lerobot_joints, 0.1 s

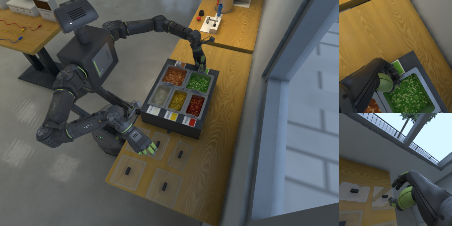R joints 95 70 -77 102 56 -73 60, 561 -404 252, 26 1 -96, 88 -41 24, 30, tips 15 24 124, 24 69 125, 6 69 125, -10 40 66, -22 39 60. L joints 85 42 -76 70 78 -79 124, 647 251 144, 32 -66 -68, -13 -74 66, 2, tips 17 -36 125, 22 -52 120, 8 -54 117, -10 -40 66, -21 -39 60. Torso joints 315. Base. Camera 762 -688 1065, -19 51 -84, 94 34 -1
{"right_j1.pos": 95.1, "right_j2.pos": 70.5, "right_j3.pos": -77.5, "right_j4.pos": 102.5, "right_j5.pos": 56.2, "right_j6.pos": -73.0, "right_j7.pos": 59.5, "right_grip.pos": 32, "right_thumb_x.pos": 15.4, "right_thumb_y.pos": 23.8, "right_thumb_z.pos": 124.2, "right_index_x.pos": 24.1, "right_index_y.pos": 69.3, "right_index_z.pos": 125.3, "right_middle_x.pos": 6.0, "right_middle_y.pos": 69.1, "right_middle_z.pos": 125.3, "right_ring_x.pos": -9.8, "right_ring_y.pos": 40.5, "right_ring_z.pos": 66.0, "right_little_x.pos": -21.5, "right_little_y.pos": 39.3, "right_little_z.pos": 59.6, "left_j1.pos": 85.1, "left_j2.pos": 41.9, "left_j3.pos": -75.8, "left_j4.pos": 70.2, "left_j5.pos": 78.1, "left_j6.pos": -79.2, "left_j7.pos": 123.7, "left_grip.pos": 2, "left_thumb_x.pos": 17.0, "left_thumb_y.pos": -36.4, "left_thumb_z.pos": 125.1, "left_index_x.pos": 22.0, "left_index_y.pos": -52.2, "left_index_z.pos": 120.5, "left_middle_x.pos": 8.4, "left_middle_y.pos": -54.0, "left_middle_z.pos": 117.2, "left_ring_x.pos": -9.8, "left_ring_y.pos": -39.9, "left_ring_z.pos": 66.2, "left_little_x.pos": -21.4, "left_little_y.pos": -39.2, "left_little_z.pos": 59.6, "t1.pos": 314.7, "forward.pos": 0.0, "left.pos": 0.0, "turn_left.pos": 0.0}

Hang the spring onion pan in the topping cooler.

{"right_j1.pos": 95.1, "right_j2.pos": 70.4, "right_j3.pos": -77.5, "right_j4.pos": 102.4, "right_j5.pos": 56.2, "right_j6.pos": -73.0, "right_j7.pos": 59.5, "right_grip.pos": 31, "right_thumb_x.pos": 15.3, "right_thumb_y.pos": 23.9, "right_thumb_z.pos": 124.2, "right_index_x.pos": 24.1, "right_index_y.pos": 69.4, "right_index_z.pos": 125.2, "right_middle_x.pos": 5.9, "right_middle_y.pos": 68.6, "right_middle_z.pos": 124.8, "right_ring_x.pos": -9.8, "right_ring_y.pos": 40.5, "right_ring_z.pos": 66.0, "right_little_x.pos": -21.4, "right_little_y.pos": 39.3, "right_little_z.pos": 59.7, "left_j1.pos": 84.9, "left_j2.pos": 41.9, "left_j3.pos": -75.6, "left_j4.pos": 70.0, "left_j5.pos": 78.6, "left_j6.pos": -79.0, "left_j7.pos": 123.5, "left_grip.pos": 6, "left_thumb_x.pos": 17.0, "left_thumb_y.pos": -33.4, "left_thumb_z.pos": 125.1, "left_index_x.pos": 22.1, "left_index_y.pos": -56.2, "left_index_z.pos": 121.5, "left_middle_x.pos": 9.4, "left_middle_y.pos": -57.0, "left_middle_z.pos": 118.2, "left_ring_x.pos": -9.9, "left_ring_y.pos": -39.9, "left_ring_z.pos": 66.2, "left_little_x.pos": -21.1, "left_little_y.pos": -39.2, "left_little_z.pos": 59.7, "t1.pos": 314.6, "forward.pos": 0.2, "left.pos": 0.2, "turn_left.pos": 0.0}
